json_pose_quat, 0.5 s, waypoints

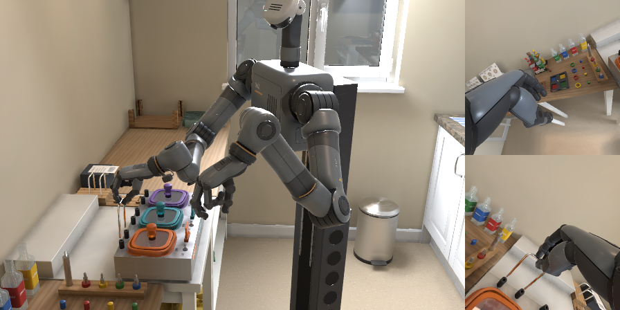R 611 21 1097, 36 -13 -92, 87 -32 38, 2, tips 16 37 123, 24 56 124, 6 55 125, -14 43 56. L 455 436 1239, 0 -1 -100, -100 -1 0, 36, tips 17 -20 124, 26 -73 124, 6 -73 124, -13 -40 67. Base. Camera 778 1390 1767, -33 -87 -36, -93 36 1
{"right": {"position": [0.611, 0.021, 1.097], "rotation": [0.161, 0.804, 0.561, 0.111], "gripper": 0.002, "thumb": [0.016, 0.037, 0.123], "index": [0.024, 0.056, 0.124], "middle": [0.006, 0.055, 0.125], "ring": [-0.014, 0.043, 0.056]}, "left": {"position": [0.455, 0.436, 1.239], "rotation": [0.003, 0.709, -0.705, 0.003], "gripper": 0.036, "thumb": [0.017, -0.020, 0.124], "index": [0.026, -0.073, 0.124], "middle": [0.006, -0.073, 0.124], "ring": [-0.013, -0.040, 0.067]}, "base": [0.000, 0.000, 0.000]}

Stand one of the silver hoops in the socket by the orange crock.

{"right": {"position": [0.608, 0.022, 1.095], "rotation": [0.158, 0.799, 0.569, 0.115], "gripper": 0.000, "thumb": [0.017, 0.045, 0.121], "index": [0.024, 0.053, 0.123], "middle": [0.006, 0.051, 0.122], "ring": [-0.013, 0.043, 0.056]}, "left": {"position": [0.455, 0.436, 1.240], "gripper": 0.037, "thumb": [0.016, -0.021, 0.124], "middle": [0.006, -0.074, 0.124]}}
